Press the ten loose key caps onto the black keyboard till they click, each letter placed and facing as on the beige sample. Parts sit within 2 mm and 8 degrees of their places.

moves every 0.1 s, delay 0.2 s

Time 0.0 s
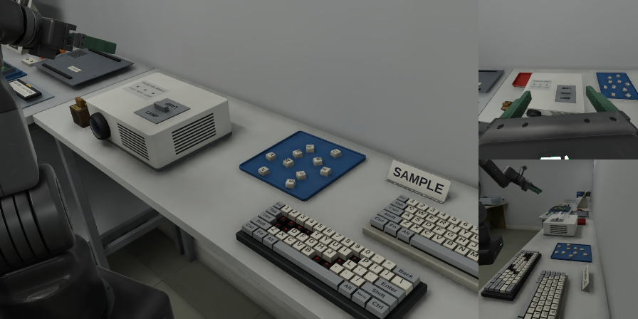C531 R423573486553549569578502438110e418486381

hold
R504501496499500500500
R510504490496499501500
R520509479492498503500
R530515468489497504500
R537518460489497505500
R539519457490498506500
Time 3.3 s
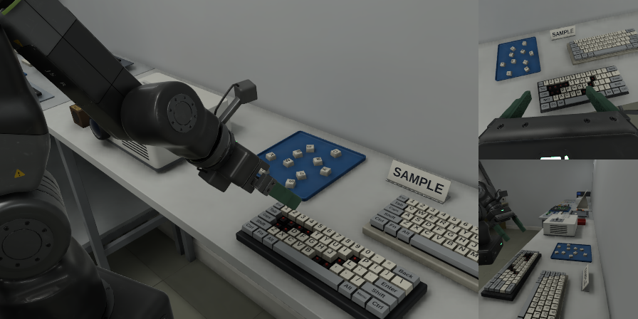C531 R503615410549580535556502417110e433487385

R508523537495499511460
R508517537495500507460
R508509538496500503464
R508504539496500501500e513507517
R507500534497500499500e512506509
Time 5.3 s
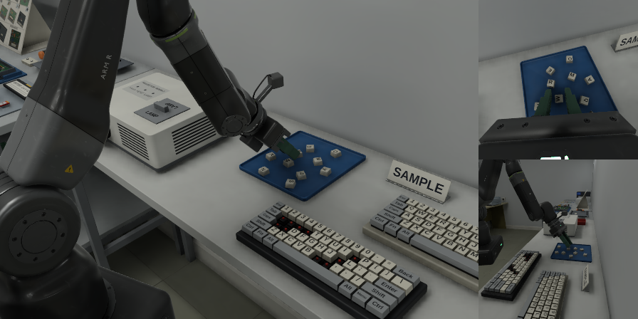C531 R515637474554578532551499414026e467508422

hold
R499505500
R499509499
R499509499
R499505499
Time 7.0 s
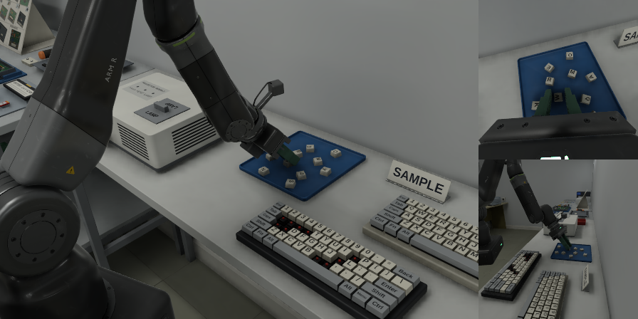C531 R515641474554578532551500414022e470510423

hold
R499493499501499499500
R499482499502499498500
R499475497503502497500
R498476493503505497500
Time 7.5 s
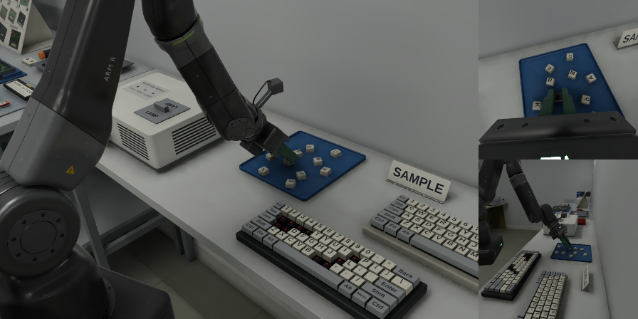C531 R515637474555576534552501415014e468508421

R497480484504510499500
R497484471505519500500
R496489459504526501500
R495495451502530502500
R495498448501532501500
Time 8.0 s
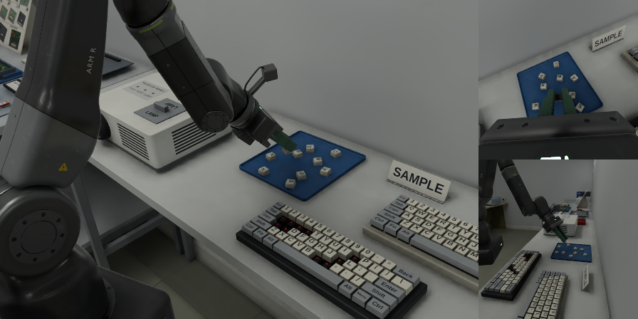C531 R514627462563574523527507404014e459501415

R494500448499533501500
R493501448497533501500
R493503448497534502500
R493505449497535503500
R493506451497537504500
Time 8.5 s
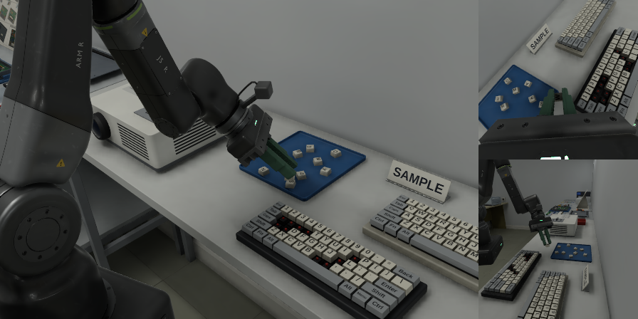C531 R513627434563576483467507406014e453499417

R493507459498532504500
R494508472498523503500
R496506484498514502500
R498503494499506501500
hold
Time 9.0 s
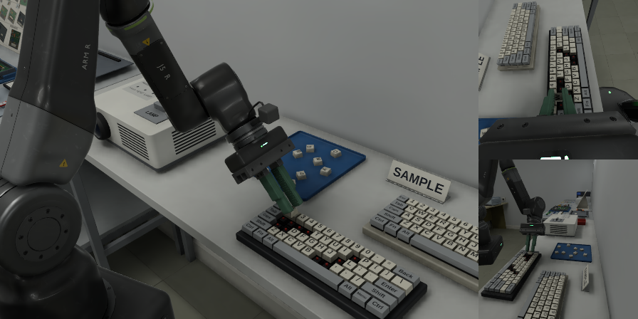C531 R511631416543578453426500433014e456502421

hold
hold
R500503500
R500507499
R500508499
R500507500
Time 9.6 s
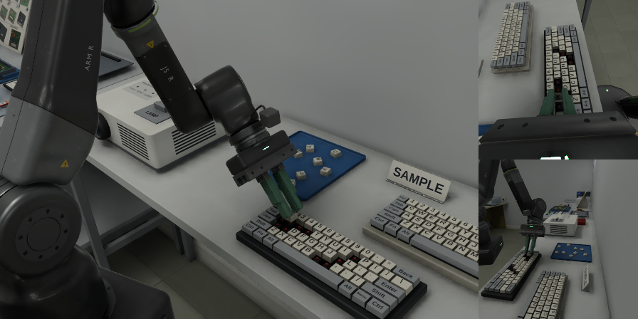C531 R511633415542578453425500434014e458504423

hold
hold
hold
R499500499500500500512
hold
hold
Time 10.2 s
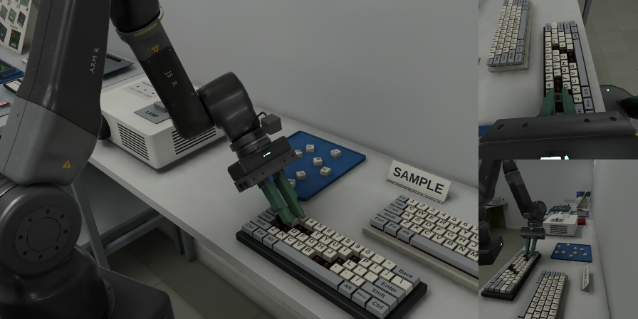C531 R511635415542578453425500434014e459505424

hold
hold
hold
R498498499500500501500
R495495497498500503500
R493495495497500504500
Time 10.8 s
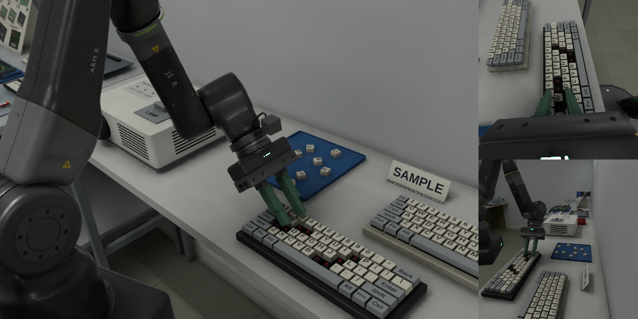C531 R511635415542578453425500434026e459505424

R491498493496500505500
R492501494496500504500
R496503497
R499504499
R500504499
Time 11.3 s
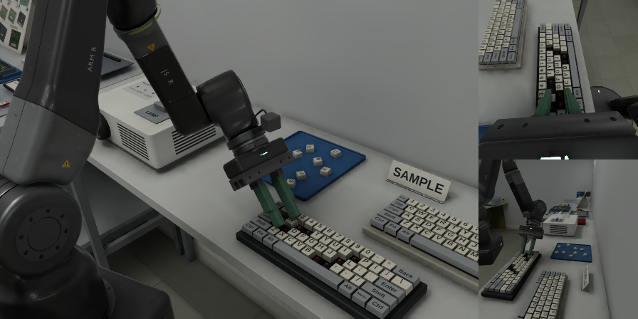C531 R508634413536577448426491434026e458505424

R500505499
R500506499
R500507499
R500507499
R500508499
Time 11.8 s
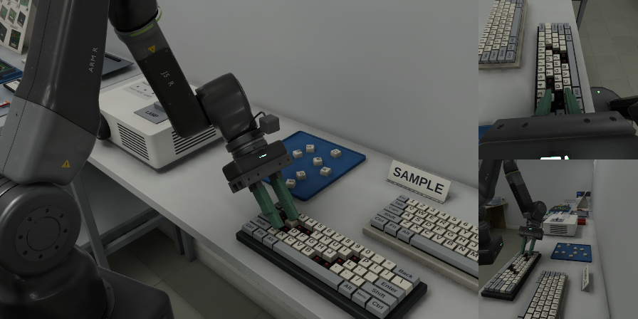C531 R508635413537577448425491434026e459505425

hold
hold
R500499499502500501500
R500491500504500499500
R501485506505498499500
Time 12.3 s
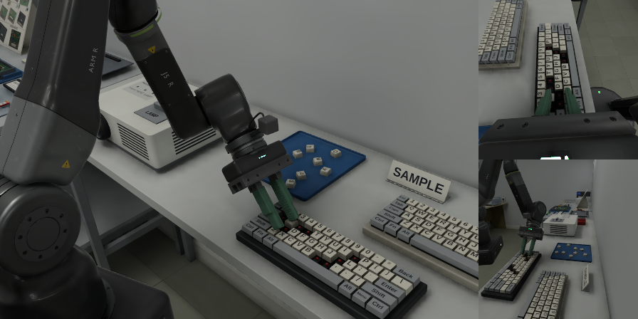C531 R508635413538577448425492434026e458505424

R502484515506494499500
R506488529506489500500
R509493541506485502500
R510499549506483503500
R511504551506482503500
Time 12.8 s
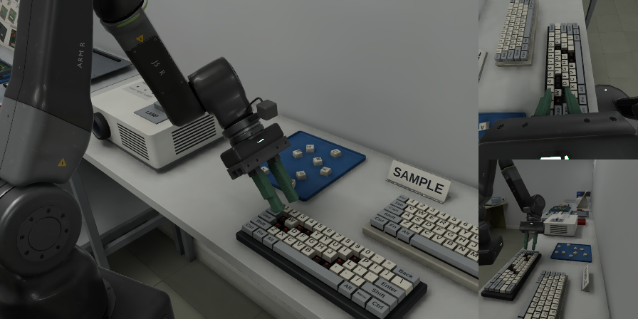C531 R509628422543581461434499425026e452500420

R510510550504483504500
R509514546503484504500
R507517535502488503500
R505517521500492503500
R502511509
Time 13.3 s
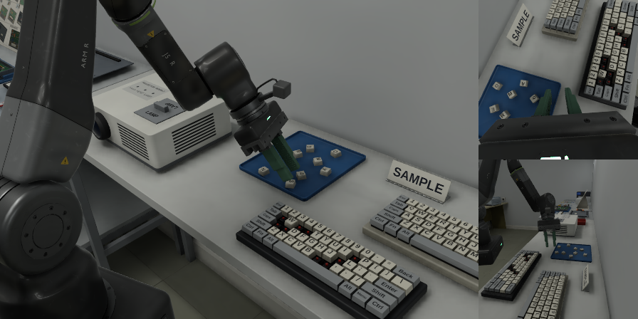C531 R514633449546587481460501408026e454505429

hold
hold
hold
R499504500500499500500
R499509500
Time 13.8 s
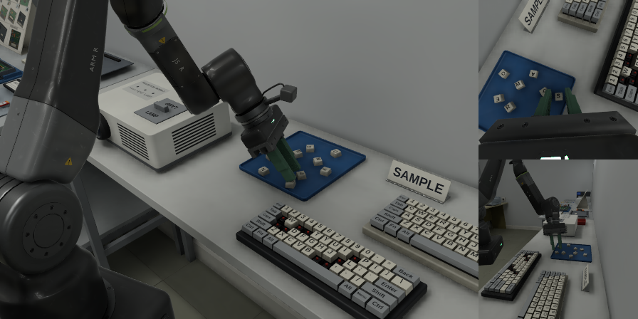C531 R515637453545588483464500407026e455507431

R499509499
R499506499
hold
hold
R500499499
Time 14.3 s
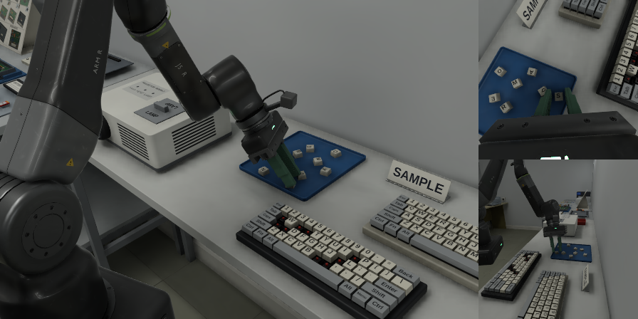C531 R515641453545588483465500406026e457509433

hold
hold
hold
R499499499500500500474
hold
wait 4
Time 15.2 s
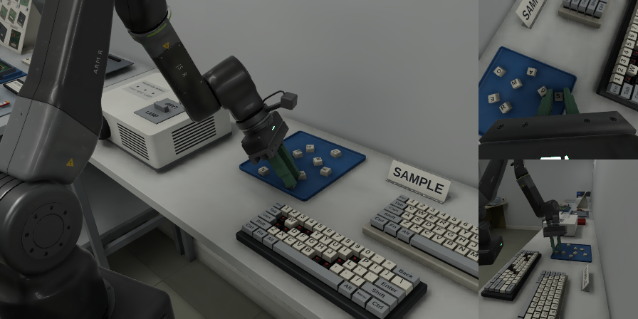C531 R515641453545588483465500406015e457509433

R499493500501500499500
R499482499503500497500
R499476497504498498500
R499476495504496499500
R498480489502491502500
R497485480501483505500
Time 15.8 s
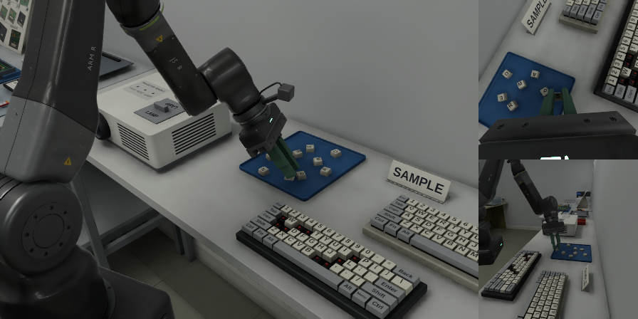C531 R514633452547587488467505406015e453503426

R495490473501477506500
R494494469501473506500
R493498467500472505500
R493500467501472502500
R493501467501472499500
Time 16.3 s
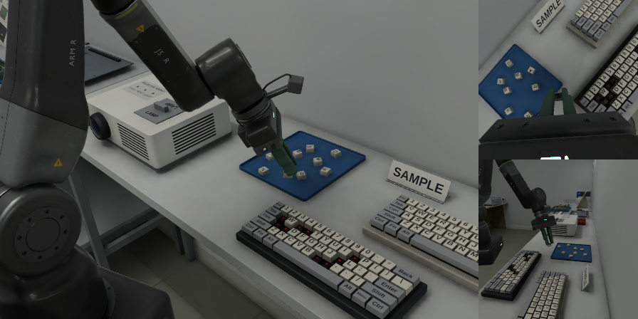C531 R513627439540592507505505400014e451495408

R493502466501473497500e502495477
R492503467500475495500e503497482
R492504469499477493500
R494505474499481493500
R496507482499488495500
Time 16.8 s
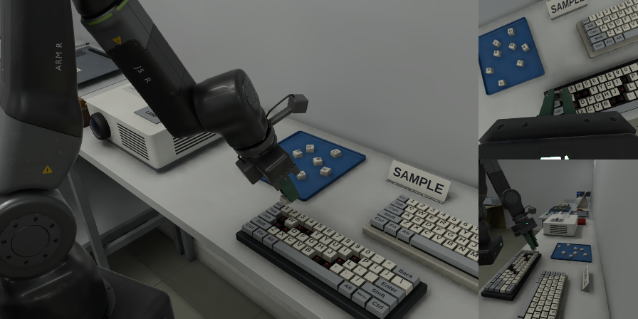C531 R510629421536589527553505415014e453493396

R497506490499493497500
hold
R499500499
hold
hold
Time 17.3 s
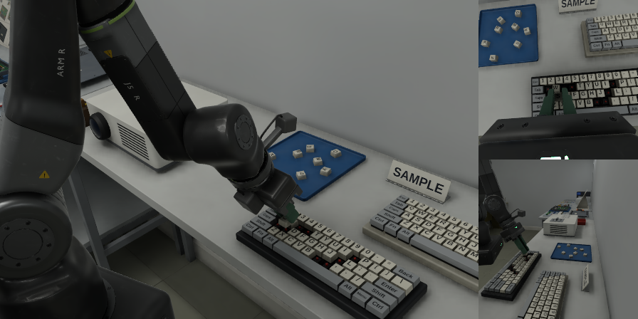C531 R509631414536587532566500425014e457494395

hold
hold
R500500501
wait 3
R499504500
R498509500
R498509500
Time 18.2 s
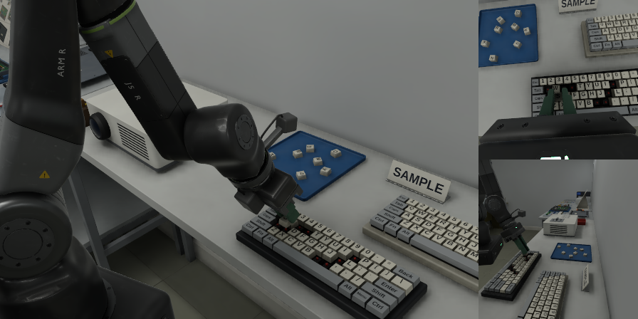C531 R509632414536587532566500425014e458495395

R499506500
R499503501
hold
R499500500
hold
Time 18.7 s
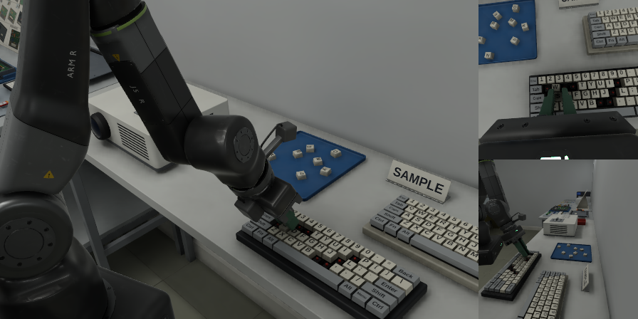C531 R508635414536587532566500425014e461496398

R499500500500500500512
hold
hold
hold
hold
R498496502502500501500
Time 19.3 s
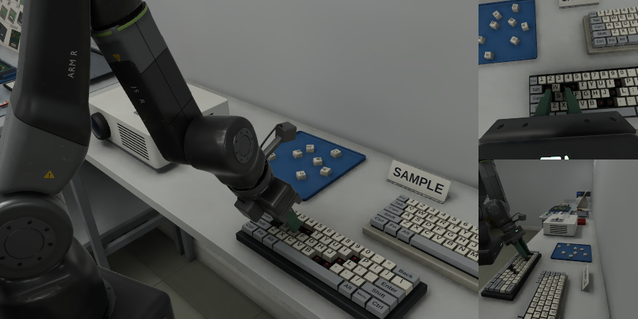C531 R508635414536587532566500425026e461496398

R496494505503500503500
R494497507504500504500
R493500507505500504500
R495503505504500503500
R497504502
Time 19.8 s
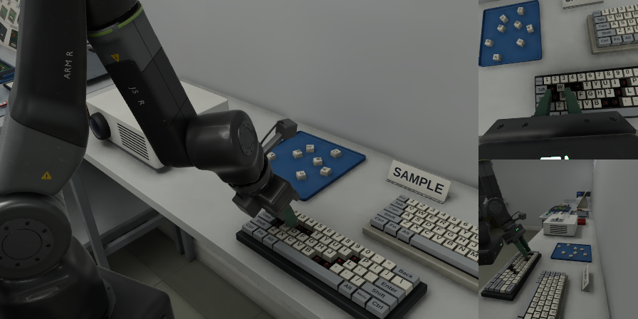C531 R506634417532587537566508425026e461496395

R499504501
R499505500
R499506500
R500507500
R500508501
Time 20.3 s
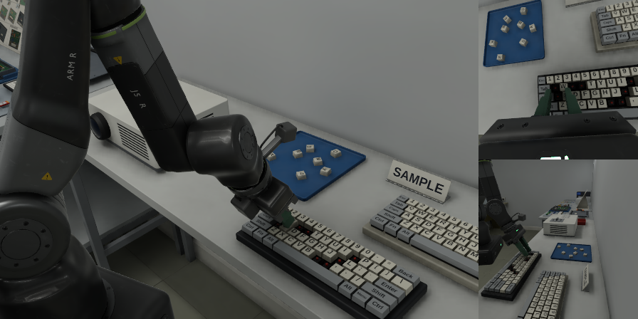C531 R506635417531587538566509425026e463497396

R499509501
hold
hold
R499501501501500500500
R500494502501500498500
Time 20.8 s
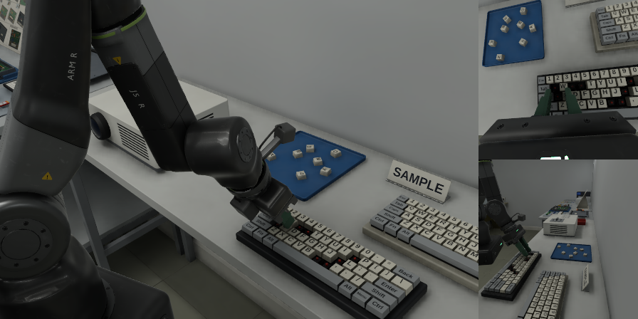C531 R506635417532587538566509425026e463497397

R502487508
R503485517501501500500
R508488530500503502500
R512492543498505504500
R514495551496507504500
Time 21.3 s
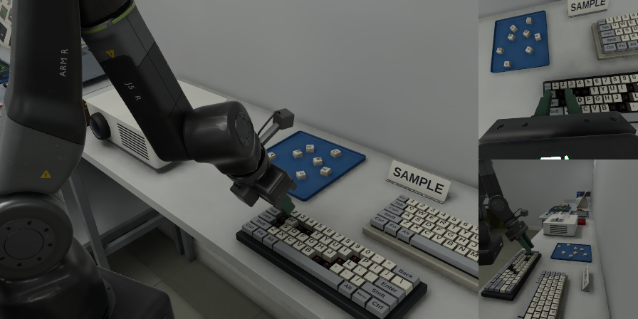C531 R508630425533586539564509424026e456494397

R514498550496507502500
R511499538497506500500
R507499524498505500500
R505498518499505499500
R505498518499504499500e505504505
